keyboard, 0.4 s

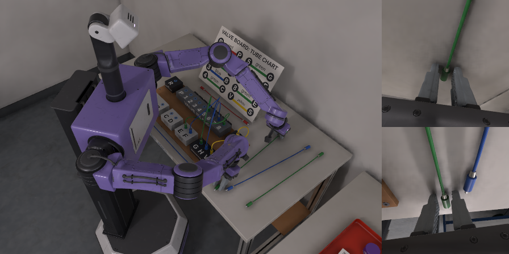R 95 1208 727, -28 92 -26, 69 0 -73, 24. L 390 1208 995, 29 92 27, -69 0 72, 23. Base. Camera 2045, -1 76 65, 100 2 0

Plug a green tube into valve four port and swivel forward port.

R> x24 L> r1 x23
